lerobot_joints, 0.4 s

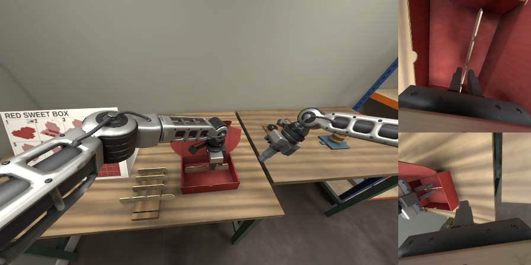R joints 80 71 -99 97 -68 61 -163, 415 -295 111, 1 47 -88, -2 -88 -47, 0. L joints 81 -13 -112 55 -86 69 -23, 449 -103 44, 0 0 -100, 100 -2 0, 15. Torso joints 476. Base. Head -6 42. Camera 123 -9 536, 74 -8 -67, -11 -99 0
{"right_j1.pos": 80.0, "right_j2.pos": 71.4, "right_j3.pos": -99.3, "right_j4.pos": 97.2, "right_j5.pos": -67.6, "right_j6.pos": 61.1, "right_j7.pos": -163.4, "right_grip.pos": 0, "left_j1.pos": 80.6, "left_j2.pos": -12.7, "left_j3.pos": -111.7, "left_j4.pos": 54.5, "left_j5.pos": -86.2, "left_j6.pos": 69.0, "left_j7.pos": -22.6, "left_grip.pos": 14, "t1.pos": 476.2, "forward.pos": 0.0, "left.pos": 0.0, "turn_left.pos": 0.0, "pan.pos": -6.5, "tilt.pos": 41.9}

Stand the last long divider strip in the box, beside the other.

{"right_j1.pos": 80.0, "right_j2.pos": 71.4, "right_j3.pos": -99.3, "right_j4.pos": 97.3, "right_j5.pos": -67.6, "right_j6.pos": 61.1, "right_j7.pos": -163.3, "right_grip.pos": 0, "left_j1.pos": 86.6, "left_j2.pos": -8.1, "left_j3.pos": -109.8, "left_j4.pos": 66.8, "left_j5.pos": -85.4, "left_j6.pos": 71.1, "left_j7.pos": -16.2, "left_grip.pos": 14, "t1.pos": 476.2, "forward.pos": -0.1, "left.pos": 0.0, "turn_left.pos": 0.0, "pan.pos": -6.4, "tilt.pos": 41.9}
